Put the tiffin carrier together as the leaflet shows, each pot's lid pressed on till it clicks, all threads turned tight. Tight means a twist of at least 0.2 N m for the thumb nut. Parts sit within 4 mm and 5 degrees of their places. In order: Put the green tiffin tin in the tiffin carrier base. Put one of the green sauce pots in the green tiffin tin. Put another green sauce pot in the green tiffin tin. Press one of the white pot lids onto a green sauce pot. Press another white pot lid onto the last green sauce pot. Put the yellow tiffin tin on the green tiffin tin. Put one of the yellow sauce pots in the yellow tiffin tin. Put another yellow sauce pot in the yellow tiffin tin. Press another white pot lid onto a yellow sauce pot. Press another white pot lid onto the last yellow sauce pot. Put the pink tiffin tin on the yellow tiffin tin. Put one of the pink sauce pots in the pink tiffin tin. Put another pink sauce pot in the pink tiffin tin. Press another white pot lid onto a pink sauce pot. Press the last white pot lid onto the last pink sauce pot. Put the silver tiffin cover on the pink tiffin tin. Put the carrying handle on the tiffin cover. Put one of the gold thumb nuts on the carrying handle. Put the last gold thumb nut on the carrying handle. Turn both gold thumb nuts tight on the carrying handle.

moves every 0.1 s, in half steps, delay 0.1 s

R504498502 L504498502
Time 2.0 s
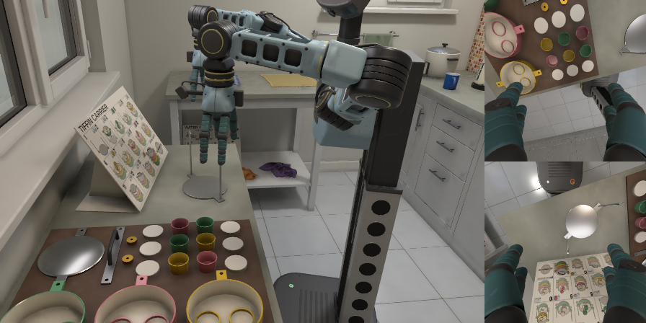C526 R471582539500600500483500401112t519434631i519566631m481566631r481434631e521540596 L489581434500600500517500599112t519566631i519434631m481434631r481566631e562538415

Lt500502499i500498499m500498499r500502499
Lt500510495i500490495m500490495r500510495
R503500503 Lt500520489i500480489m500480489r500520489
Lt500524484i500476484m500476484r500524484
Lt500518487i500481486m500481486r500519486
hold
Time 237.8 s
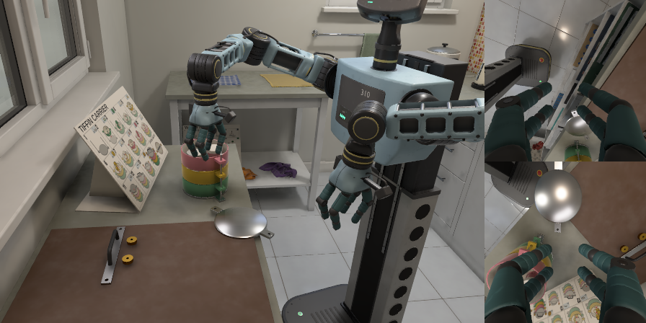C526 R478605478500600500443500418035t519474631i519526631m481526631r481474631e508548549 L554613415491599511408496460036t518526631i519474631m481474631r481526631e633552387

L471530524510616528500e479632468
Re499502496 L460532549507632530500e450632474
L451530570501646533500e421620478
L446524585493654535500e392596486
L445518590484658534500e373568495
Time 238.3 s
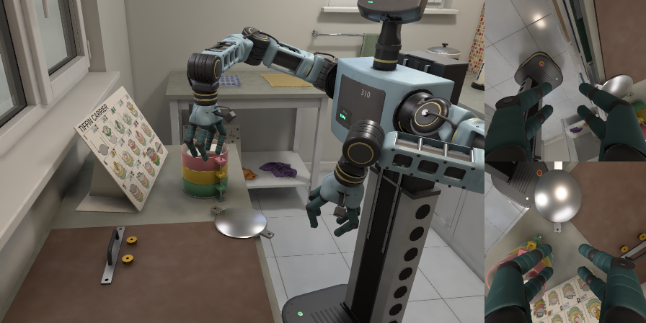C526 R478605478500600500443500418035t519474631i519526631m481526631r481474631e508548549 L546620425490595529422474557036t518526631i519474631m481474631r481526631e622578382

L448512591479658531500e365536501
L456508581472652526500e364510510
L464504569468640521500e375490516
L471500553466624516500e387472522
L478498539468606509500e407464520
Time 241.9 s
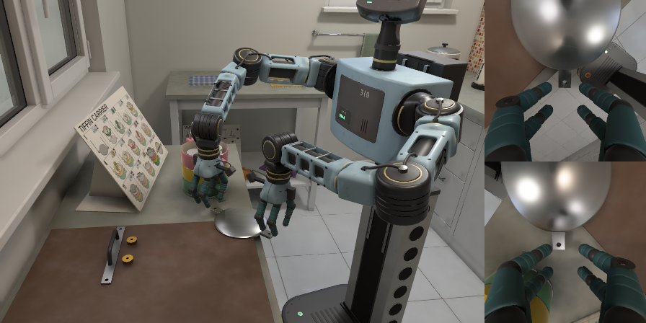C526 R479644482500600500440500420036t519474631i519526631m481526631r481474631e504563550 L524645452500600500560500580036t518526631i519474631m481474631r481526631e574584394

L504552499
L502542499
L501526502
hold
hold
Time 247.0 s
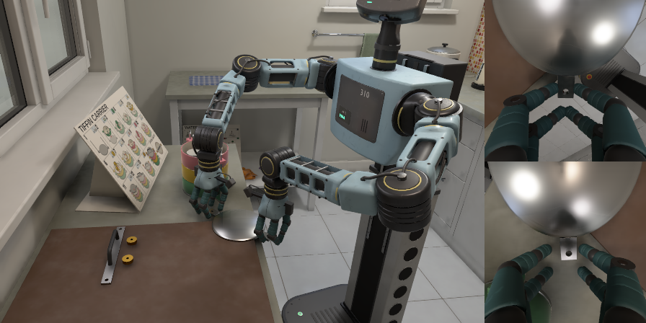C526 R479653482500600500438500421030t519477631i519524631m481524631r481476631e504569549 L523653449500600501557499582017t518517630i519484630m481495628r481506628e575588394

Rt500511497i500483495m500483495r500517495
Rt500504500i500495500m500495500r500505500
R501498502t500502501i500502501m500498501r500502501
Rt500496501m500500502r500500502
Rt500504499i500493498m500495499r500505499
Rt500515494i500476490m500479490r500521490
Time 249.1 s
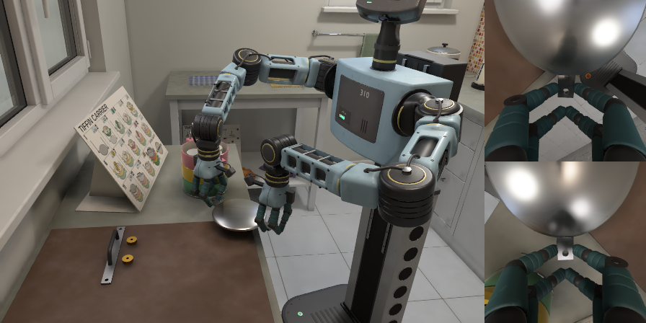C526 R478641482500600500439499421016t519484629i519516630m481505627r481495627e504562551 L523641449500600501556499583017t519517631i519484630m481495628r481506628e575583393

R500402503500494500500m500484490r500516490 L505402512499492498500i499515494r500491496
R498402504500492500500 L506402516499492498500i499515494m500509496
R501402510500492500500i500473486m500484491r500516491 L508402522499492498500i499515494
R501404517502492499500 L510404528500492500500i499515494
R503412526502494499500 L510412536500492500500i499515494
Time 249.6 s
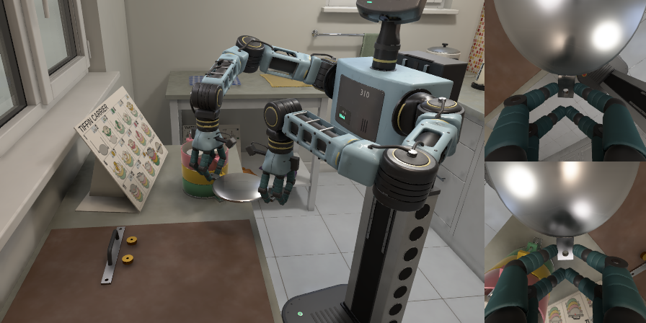C526 R478620483499600499444499417016t519484630i519516630m481505627r481495627e506553554 L524620452500600500551500586017t519517631i519484630m481495629r481506629e572575394

R506422535502494499500e509466529 L510422543500494500500i499515494m500508496
R506444542e508472535 L510444549i499515494
R506464542 L509464548i499515494r500492496e472472523
R504482530 L507484533500498500500i499515494
Rt500516493i500474487m500485491r500515491 Li499515494
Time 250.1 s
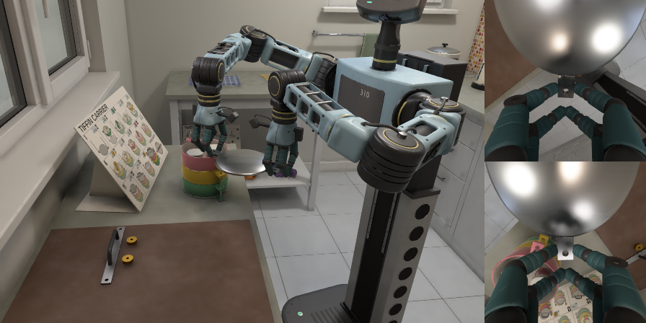C526 R479608491500600500446500416016t519484630i519516630m481505627r481495627e507547562 L526608462500600500549500587017t519517631i519484630m481495629r481506629e566568398

R504498505 L503498503
hold
hold
hold
hold
B501499496
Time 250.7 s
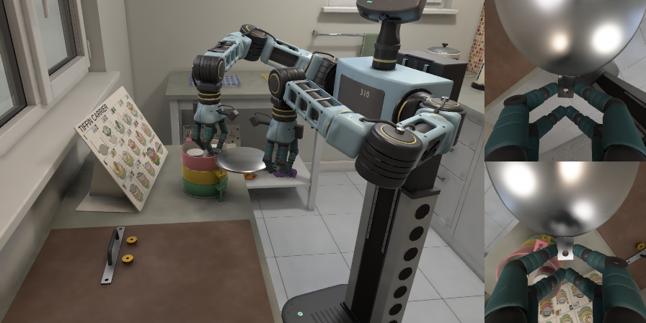C526 R479608491500600500446500416016t519484630i519516630m481505627r481495627e507547562 L526608462500600500549500587017t519517631i519484630m481495629r481506629e566568399

B503497485
B505494468
B508491452
B510488439
B512486431
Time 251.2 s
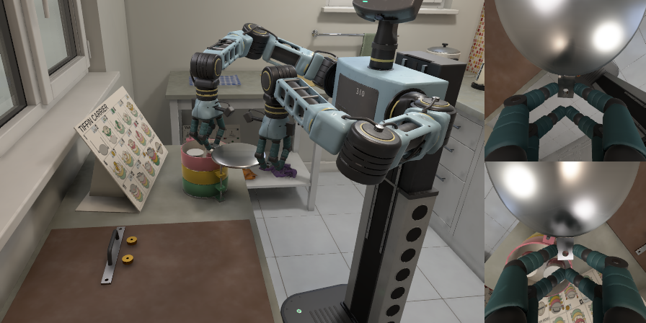C526 R474608509500600500436500423016t519484630i519516630m481505627r481495627e510547577 L517608475500600501559500581017t519517631i519484630m481495629r481506629e548568407

B512485428
B512486429
B511487434
B510489443
B507492457
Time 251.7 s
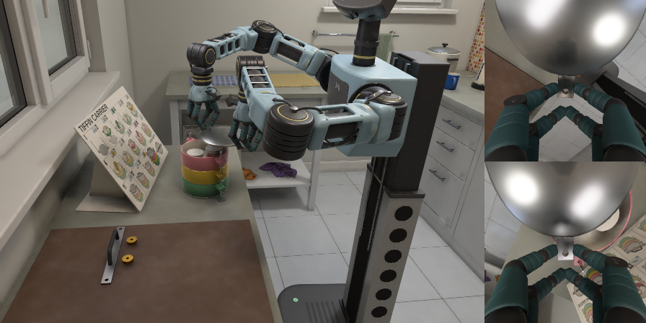C526 R469608548500600500419500441016t519484630i519516630m481505627r481495627e522547604 L503608503500600500577500564017t519517631i519484630m481495629r481506629e517568430

B504495473
hold
hold
Rt500516494i500473486
hold
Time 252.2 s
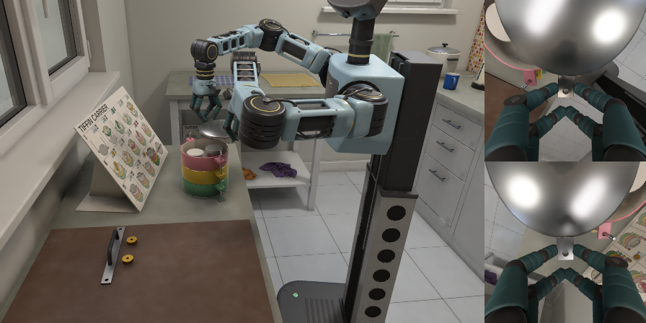C526 R470608554500600500417500445016t519484630i519516630m481505627r481495627e525547608 L501608509500600500580500560017t519517631i519484630m481495629r481506629e512568435

hold
hold
Ri500474487m500486492r500514492
Rt500515494
Ri500475488r500513492
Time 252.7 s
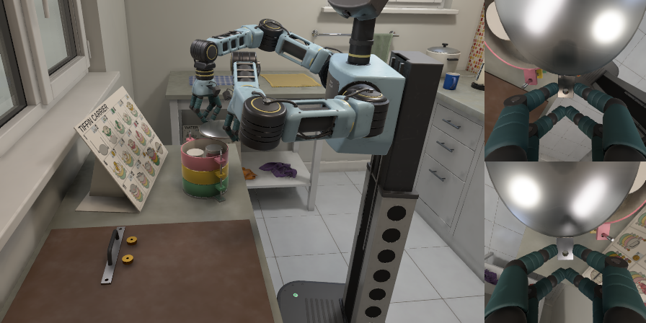C526 R470608555500600500417500445016t519484630i519516630m481505627r481495627e525547608 L501608509500600500580500560017t519517631i519484630m481495629r481506629e512568435

Rm500487492
Rm500487493r500513493
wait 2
R490498488 L491498489
R472498474 L472498474
R451500455500498500500 L453500456500498500500
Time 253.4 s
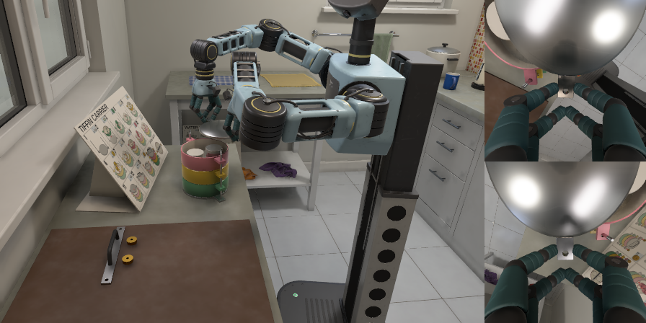C526 R468608553500600500417500445016t519484630i519516630m481505627r481494627e523548606 L500608508500600500580500560017t519517631i519484630m481495629r481506629e513568434

R437502441 L441502442
R440506444 L444508445500496500500
R453512453500498503500 L455512456
R472512474500498503500 L475512474
L489506491
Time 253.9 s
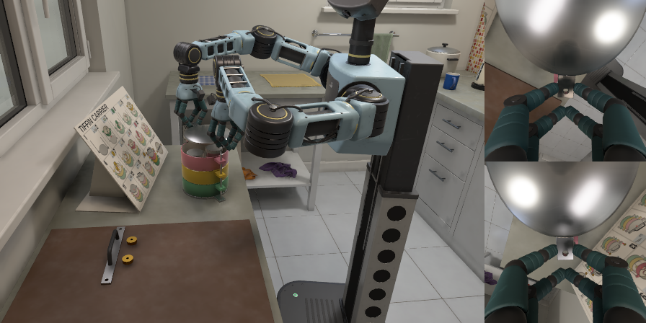C526 R457610543501600500417501444016t519484630i519516630m481505627r481494627e517552590 L489610498501600501579499562017t519517631i519484630m481495629r481506629e516570428

R499502498 L500502500
hold
hold
hold
hold
R503500500 L504500502
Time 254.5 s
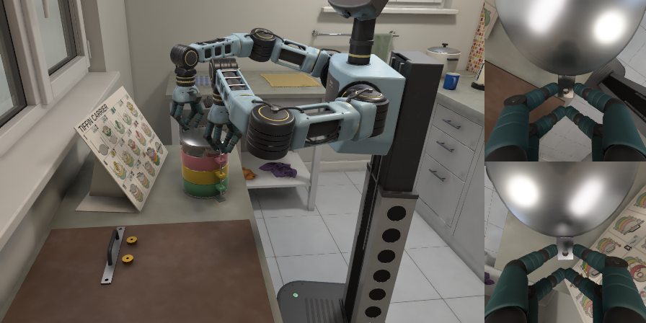C526 R456611542500600500418500443016t519484630i519516630m481505627r481494627e517553589 L488611497500600500579500562017t519517631i519484630m481495629r481506629e516570427

R503504500 L504504502
R503510500 L504510502
R504512502 L503512500
R504514502 L501512502
R504514502 L501512502
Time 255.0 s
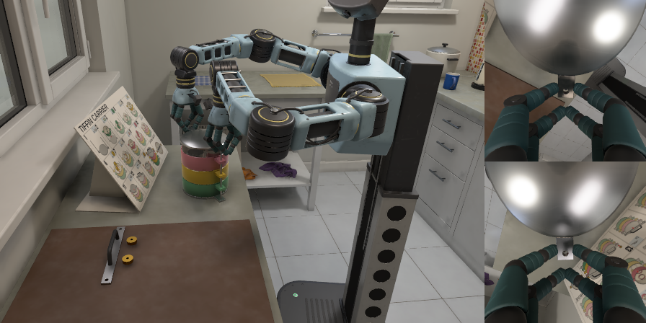C526 R456613542500600500418500443016t519484630i519516630m481505627r481494627e517554589 L488613497500600500579500562017t519517631i519484630m481495629r481506629e516571427

R501514502 L501514502
R501512502 L503514500
R503512500 L503514500
R503512500 L503512500
R503514500 L503512500
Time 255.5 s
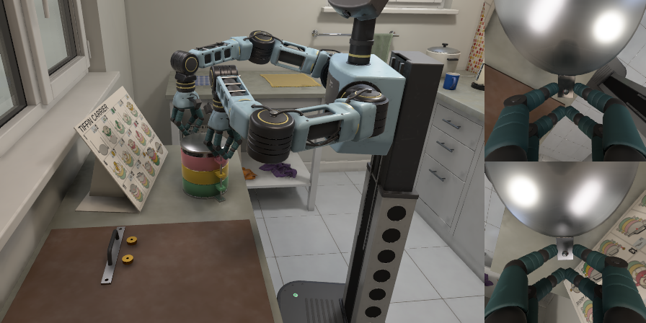C526 R456616542500600500418500443016t519484630i519516630m481505627r481494627e516555590 L488616497500600500579500562017t519517631i519484630m481495629r481506629e516572427

R501514502e498506494 L501512502
R501498502e499502496 L501498502
L500494500
hold
hold
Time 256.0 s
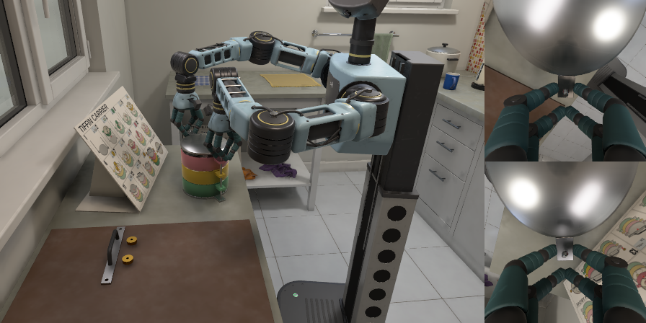C526 R456616542500600500418500443016t519484630i519516630m481505627r481494627e516555589 L488616497500600500579500562017t519517631i519484630m481495629r481506629e516572427

hold
R503498500
hold
R503502500 L503502500
R504506502 L503506500
R504512502 L503510500
R504514502 L500512500
R501498502 L501498502
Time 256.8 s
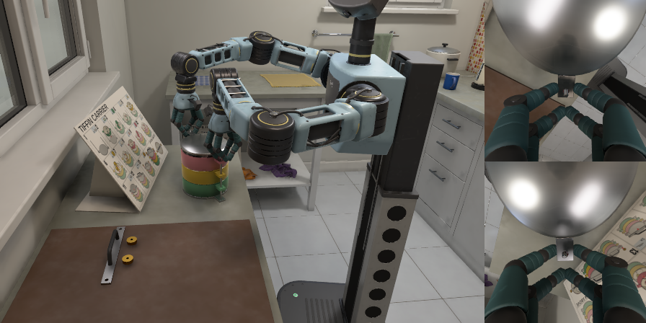C526 R456617542500600500418500443016t519484630i519516630m481505627r481494627e516556590 L488618497500600500579500562017t519517631i519484630m481495629r481506629e516573427

hold
hold
hold
hold
hold
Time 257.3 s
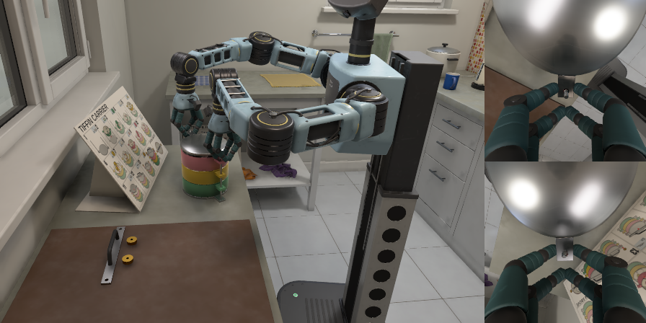C526 R456616542500600500418500443016t519484630i519516630m481505627r481494627e516556590 L488617497500600500579500562017t519517631i519484630m481495629r481506629e516573427

hold
R504502502t500515494i500477489m500488493 L502502499
R504508502 L502506499
R504512502 L502512499
R504512502 L503512500
R504508502 L503510500
